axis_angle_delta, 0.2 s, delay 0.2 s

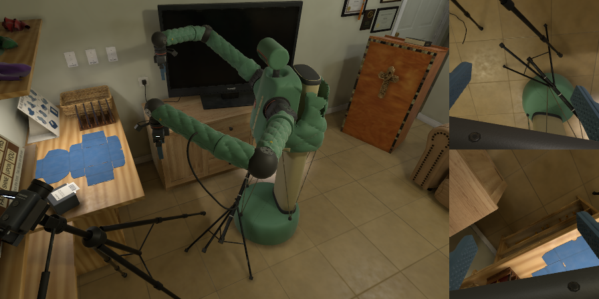R 707 -218 552, 0 0 -100, 0 100 0, 110. L 702 419 454, 0 0 -100, 0 -100 0, 110. Base. Camera 554 1489 1247, -11 -79 -61, -99 13 1

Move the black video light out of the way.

right position: 0.1 0.0 -0.1; rotation: -0.23 0.97 -0.04 0.1
left position: 0.1 0.0 0.0; rotation: -0.31 0.95 0.02 0.1
base: -2.3 -0.2 -0.7
